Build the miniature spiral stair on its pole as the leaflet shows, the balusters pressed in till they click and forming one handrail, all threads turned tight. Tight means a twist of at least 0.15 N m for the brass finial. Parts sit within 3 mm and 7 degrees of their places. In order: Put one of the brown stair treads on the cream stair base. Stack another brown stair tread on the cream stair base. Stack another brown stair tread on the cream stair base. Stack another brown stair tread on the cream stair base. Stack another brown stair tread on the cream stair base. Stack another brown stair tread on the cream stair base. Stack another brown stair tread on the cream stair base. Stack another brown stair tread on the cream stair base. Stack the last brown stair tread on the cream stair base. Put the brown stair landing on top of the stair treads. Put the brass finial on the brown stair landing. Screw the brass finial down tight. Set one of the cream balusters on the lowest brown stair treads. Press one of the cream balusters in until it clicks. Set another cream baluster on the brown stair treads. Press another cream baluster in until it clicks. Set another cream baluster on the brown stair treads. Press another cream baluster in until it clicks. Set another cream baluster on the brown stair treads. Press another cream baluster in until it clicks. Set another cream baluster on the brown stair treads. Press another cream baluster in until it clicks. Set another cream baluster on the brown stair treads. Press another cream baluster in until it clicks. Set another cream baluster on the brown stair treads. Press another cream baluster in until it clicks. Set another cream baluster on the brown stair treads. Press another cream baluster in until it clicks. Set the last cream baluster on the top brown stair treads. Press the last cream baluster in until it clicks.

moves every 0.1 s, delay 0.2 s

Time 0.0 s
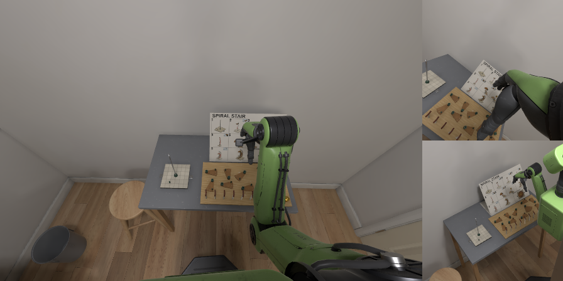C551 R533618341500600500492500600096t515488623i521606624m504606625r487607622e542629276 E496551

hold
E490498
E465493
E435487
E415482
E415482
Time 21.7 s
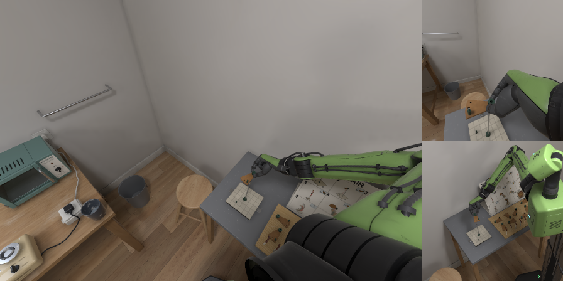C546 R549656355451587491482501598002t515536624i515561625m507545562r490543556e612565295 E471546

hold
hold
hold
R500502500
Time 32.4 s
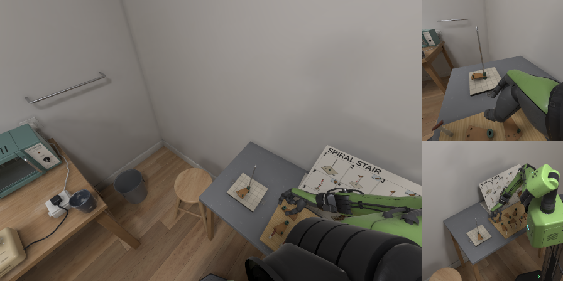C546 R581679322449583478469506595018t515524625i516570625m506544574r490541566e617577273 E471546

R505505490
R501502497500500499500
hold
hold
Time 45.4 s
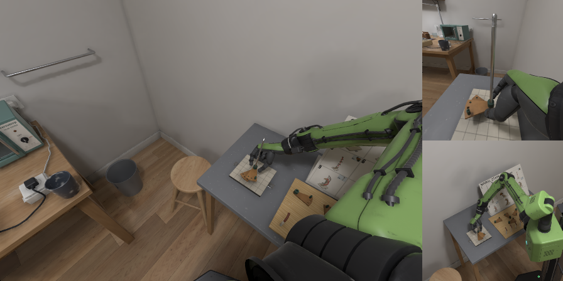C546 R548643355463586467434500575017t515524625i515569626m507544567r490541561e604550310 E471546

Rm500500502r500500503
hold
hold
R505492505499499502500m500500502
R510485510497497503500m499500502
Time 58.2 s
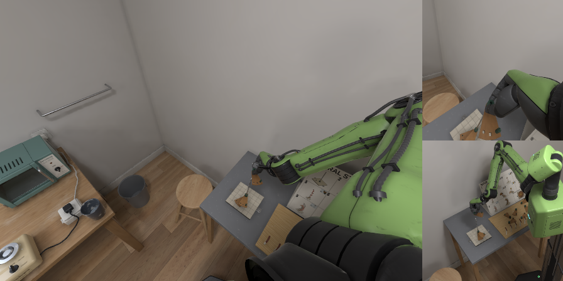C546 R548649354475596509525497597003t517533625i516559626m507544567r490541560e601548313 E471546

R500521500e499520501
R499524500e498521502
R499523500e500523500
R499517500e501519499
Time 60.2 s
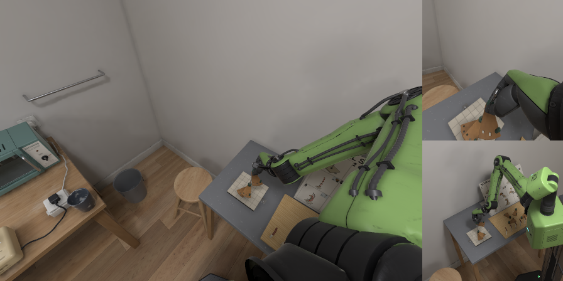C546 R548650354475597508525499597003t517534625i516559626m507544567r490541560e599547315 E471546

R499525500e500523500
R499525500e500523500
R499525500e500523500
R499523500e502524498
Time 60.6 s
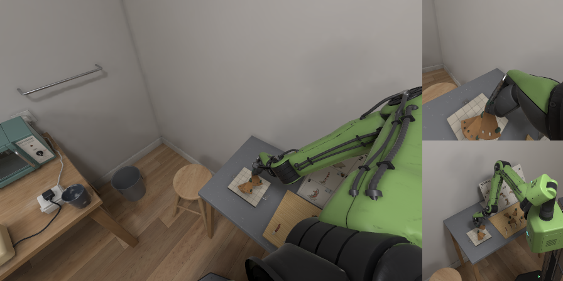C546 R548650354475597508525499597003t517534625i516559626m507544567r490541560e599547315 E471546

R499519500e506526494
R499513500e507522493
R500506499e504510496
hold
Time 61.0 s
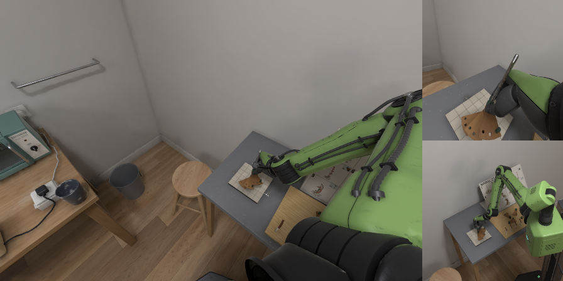C546 R548649354475596509525497597003t517534625i516559626m507544567r490541560e600548313 E471546

hold
hold
hold
R499502500e500502500
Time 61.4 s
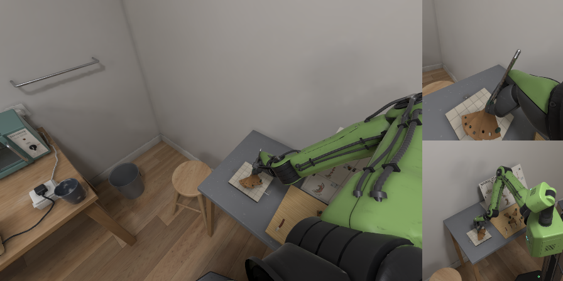C546 R548649354475596509525497597003t517534625i516559626m507544567r490541560e601549313 E471546

R499505500e500506500
R499508500e500508500
R500506500e500506500
Re500502500
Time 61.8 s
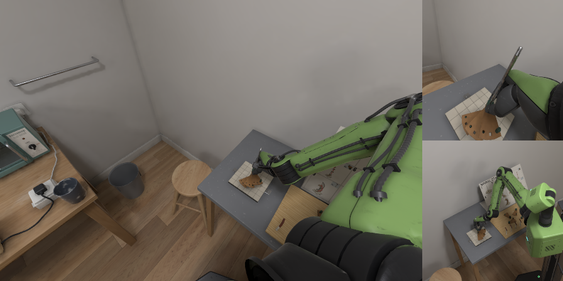C546 R548649354475596510525497597003t516534625i516559626m507544567r490541560e601549313 E471546

Rt502507498
Rt502508498i501492498
Rt502509497i501491497m500500499r500501499
R500500500t501510497i501490497m500501498r500501498
Rm500500497
Rt501510497m500501498r500501498
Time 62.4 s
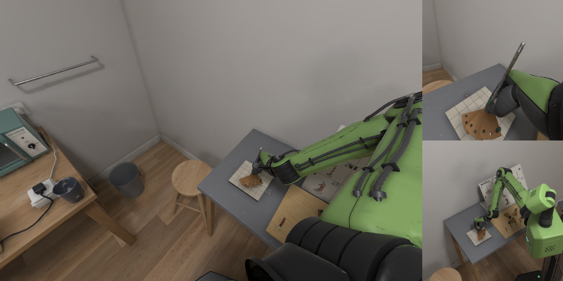C546 R548649354475596510525497597002t517534625i516559626m507544566r490542559e600548313 E471546

Rm500500498
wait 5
Rt501506498i501493498
Rt500501500i500498500
Rt500499500i500501500
Rt500497500i500502500
Rt500496500i500504500
Rt500494500i499505499m500500501r500500501
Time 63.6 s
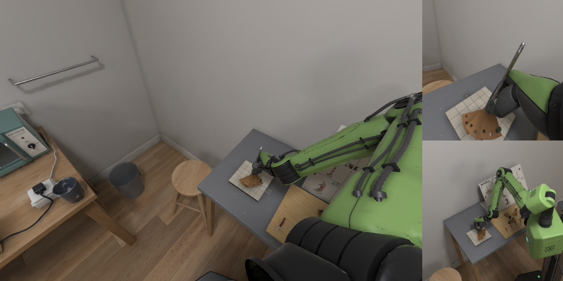C546 R548649354475596510525497597005t516533625i515561626m507545564r490543557e601549313 E471546

Rt499489500i499509499m500500502r500498504
Rt499489499i500506499m499499507r500498506
Rt498490500m499500505r500498507
Rt498493500m500500503
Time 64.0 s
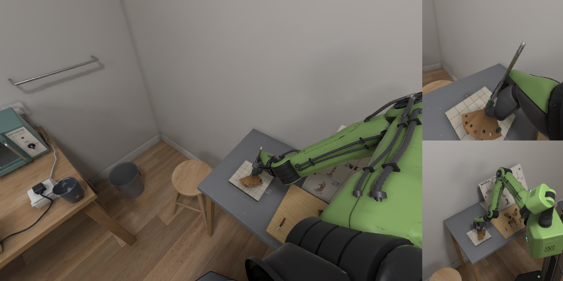C546 R548649354475596510525497597017t516525624i515569625m507544566r490541560e601549313 E471546

Rt499499500m500500502
Rt499501500m500500502r500500501
Rt500502500m500500502r500500501
Rt500503500m500500502
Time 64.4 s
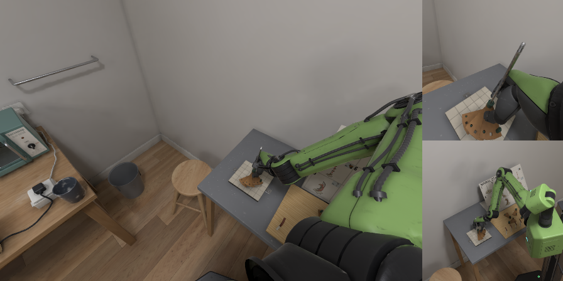C546 R548649354475596510525497597021t515521624i515570625m506544571r490540565e601549313 E471546

Rt500503500m500500502
Rt500503500m500500502
Rm500500502
R501498500501500499500t500502500
R503497499502501499500
R505493496505503497500
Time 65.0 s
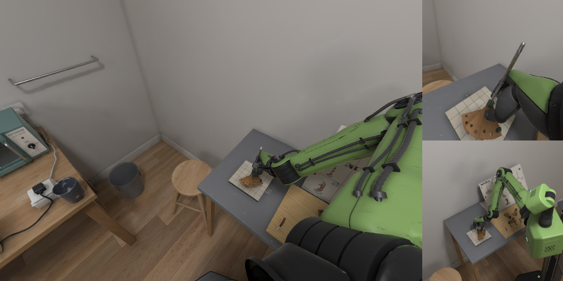C546 R548649354475596510525496597017t515525624i515570625m506544574r490540566e601549313 E471546

R508489494507505494500t500499500
R508488494506506493500
R507489496505505494500
R505491498504504495500
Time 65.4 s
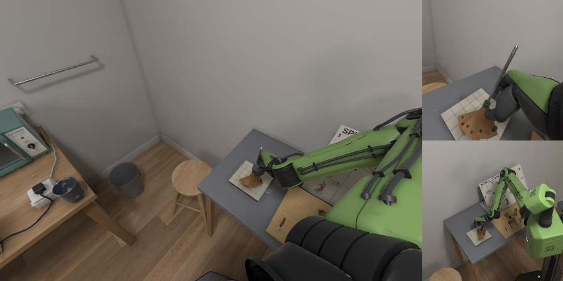C546 R550646353481597518529488595017t515525624i515570625m506544574r490540566e606554307 E471546

R504493497503503496500
R503495498
R501498499501501499500
Re498496504
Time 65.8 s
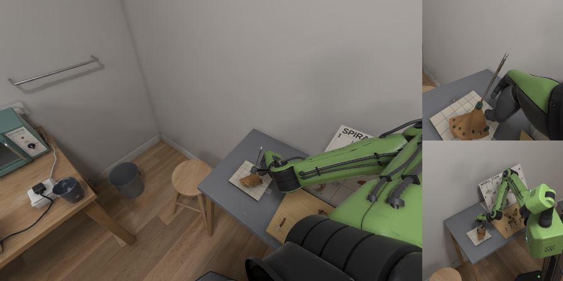C546 R553642352489597524533481592018t515524624i515570625m506544574r490540566e608557304 E471546

Re496494506
Re496493507
Re496493507
hold
R500497500
R500490500e500491500
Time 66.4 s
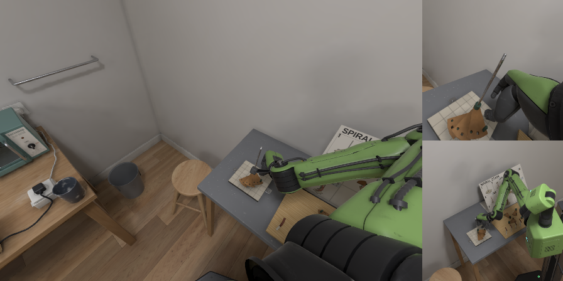C546 R553642352489597524534481592018t515524624i515570625m506544574r490540566e609557303 E471546

R500482500e499482501
R500476500e498475503
R500471499e498474503
R500471499e499476501
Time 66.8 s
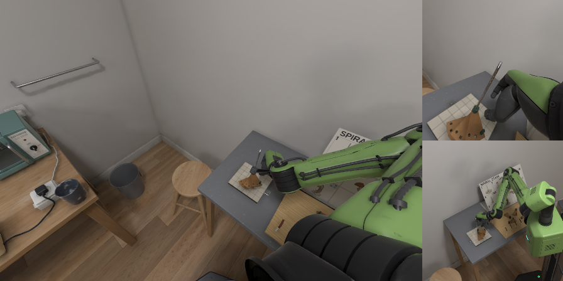C546 R553641352490596524534480592018t515524624i515570625m506544574r490540566e608557303 E471546

R501474500e500477500
R501476500e500478500
R501476500e500477500
R501480500e501479499
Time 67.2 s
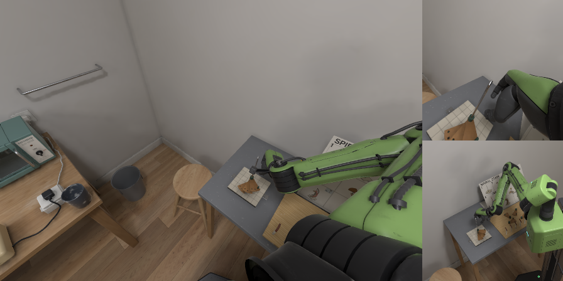C546 R553641352490596525534480592018t515524624i515570625m506544574r490540566e608557303 E471546

R501487500e502486497
hold
R500500500
hold
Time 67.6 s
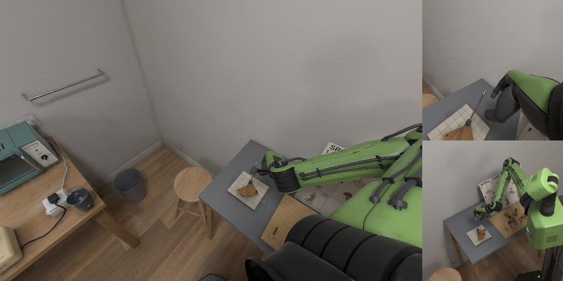C546 R553642352489597524534481592018t515524624i515570625m506544574r490540566e609558303 E471546

hold
hold
B500500497
B500500485
B500500468
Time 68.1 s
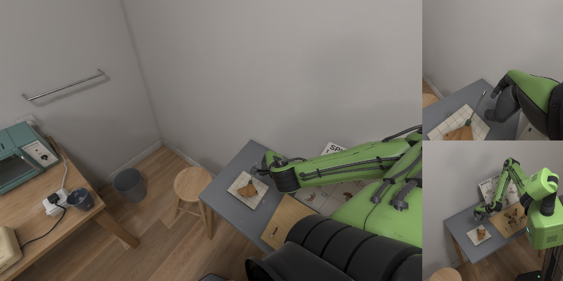C546 R553642352489597524534481592018t515524624i515570625m506544574r490540566e609558302 E471546

R501500499 B500500451
B500500439
B500500432
B500500431
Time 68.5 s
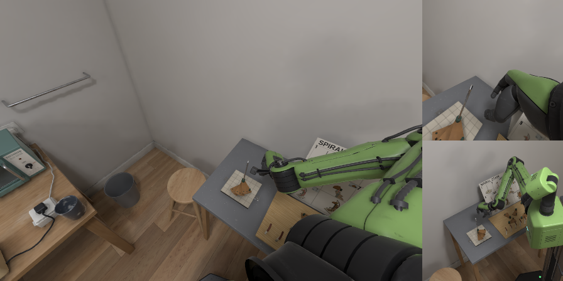C546 R554642352490597524534481592018t515524624i515570625m506544574r490540566e609558301 E471546

B500500436
B500500446
B500500461
B500500478
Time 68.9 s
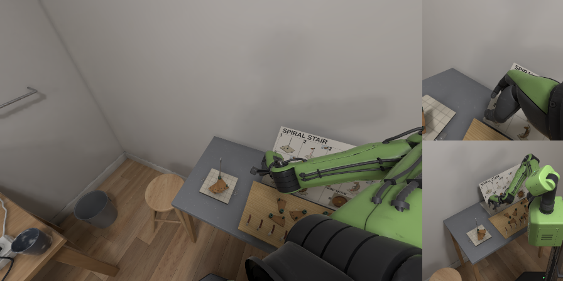C546 R553642352489596524534481592018t515524624i515570625m506544574r490540566e609559302 E471546

hold
R498500501e497495505
Re497495505
hold
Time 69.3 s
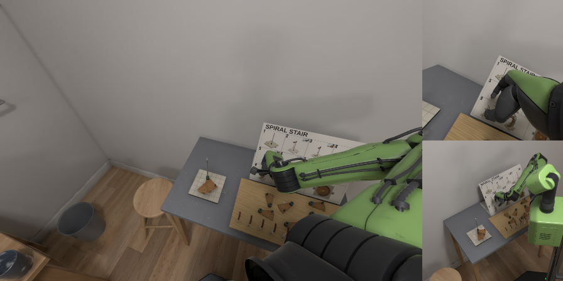C546 R553642352489596524534481592018t515524624i515570625m506544574r490540566e609558302 E471546

hold
hold
R501510496497498500500
R503522491493495501500
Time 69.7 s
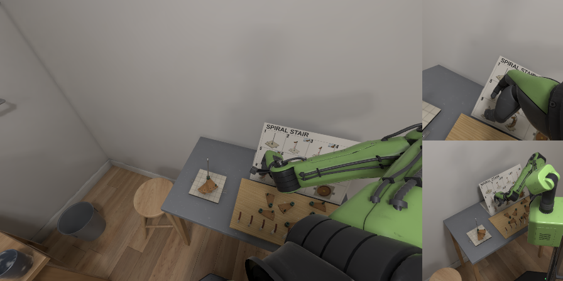C546 R553642352489596524534481592018t515524624i515570625m506544574r490540566e608557303 E471546

R505535484490491502500
R506543478489488504500
R506546472489486505500
R505544469491485506500
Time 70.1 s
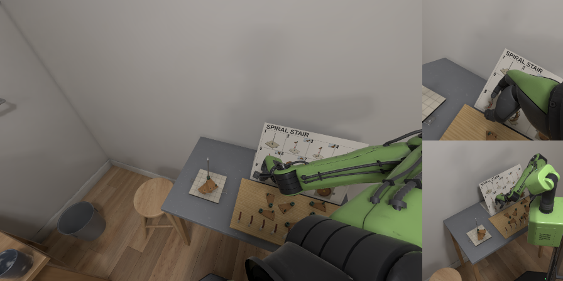C546 R555653346486598512525492597018t515524624i515570625m506544574r490540566e613566293 E471546

R503540468493486507500
R502534469495487507500
R502524475497490506500
R501516483499494504500
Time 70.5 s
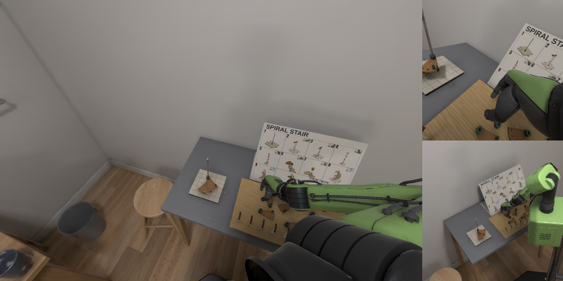C546 R556671333476597496504505600018t515524624i515570625m506544574r490540566e616578277 E471546

R500508491500497502500
hold
hold
hold
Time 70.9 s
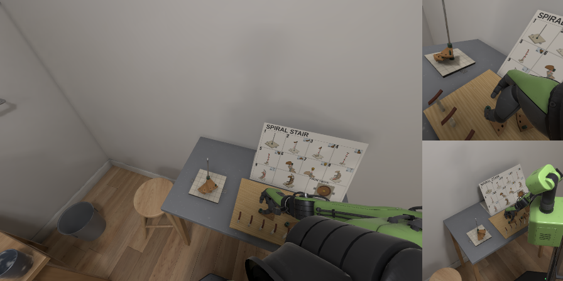C546 R556676327472596492496507600018t515524624i515570625m506544574r490540566e616582271 E471546

hold
hold
hold
R501500500499500500500
hold
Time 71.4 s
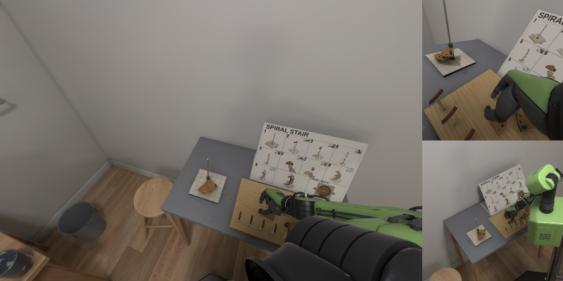C546 R557676327472596492496507600018t515524624i515570625m506544574r490540566e616581271 E471546

R500500500
R499500500500500500500
hold
R500503500501500501500
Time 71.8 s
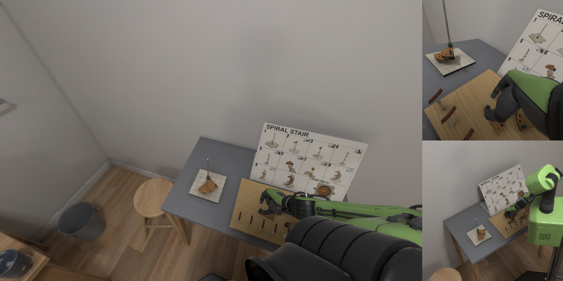C546 R557676327472596492496507600018t515524624i515570625m506544574r490540566e616581272 E471546

R500507500502500501500
R500511499503500501500
R500513499504500502500
R500514500504500501500
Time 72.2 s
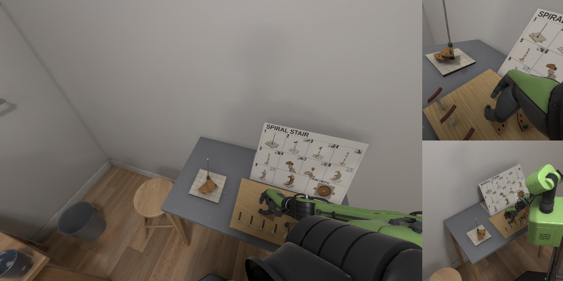C546 R557679327471595494496505600018t515524624i515570625m506544574r490540566e615585267 E471546

R500514500503500501500
R500510500502501501500
R500507500501501500500
hold
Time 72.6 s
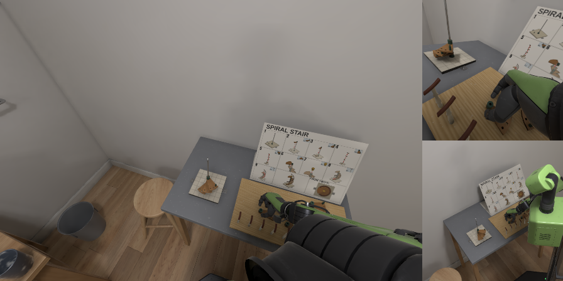C546 R557684327469595499496500600018t515524624i515570625m506544574r490540566e612593260 E471546

hold
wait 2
R499501499
hold
hold
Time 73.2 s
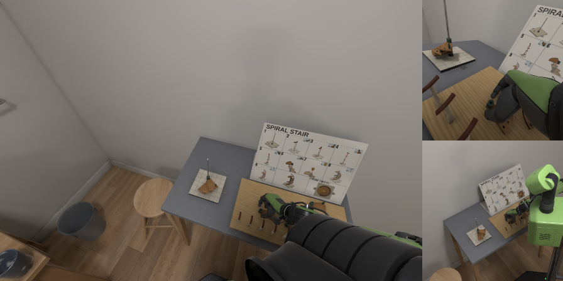C546 R557685327469595499496500600018t515524624i515570625m506544574r490540566e611595259 E471546

hold
Rt500504500i500496500
hold
R500500500t500504500i500496500
Rt500504500i500496500
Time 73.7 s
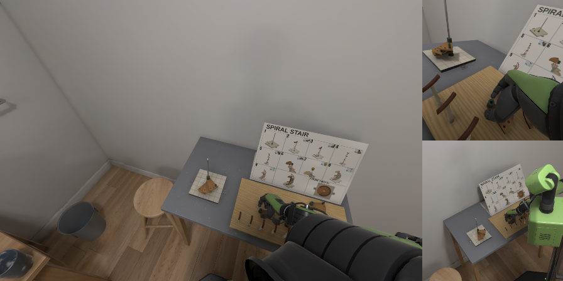C546 R557685327469595499497499600015t515526624i515568625m506544574r490540566e611595258 E471546

Ri500496500
Rt500503500i500496500
Rt500503500i500495500
Rt500503500i500495500
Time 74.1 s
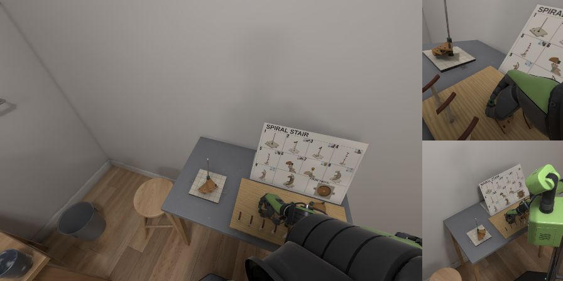C546 R557686327469595499497499600008t515530624i516564625m506544574r490540566e611595258 E471546

Rt500504500i501495500
Rt500499500i500499500
Rt500504499i501496499
Rt501508498i501491497m500500497r500500497
